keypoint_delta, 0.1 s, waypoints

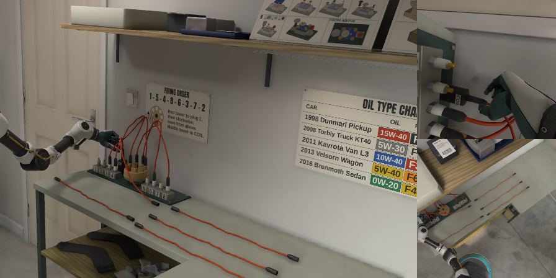R -415 661 2256, 83 56 -4, 8 -6 99, 13, tips 15 27 124, 15 67 126, 7 44 74, -10 40 65, -21 39 59. Base. Camera 1595, 2 25 97, 100 -6 0

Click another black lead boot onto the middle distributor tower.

R461485485500500498501499507t500500500i500499500m500500500r500500500l500500500
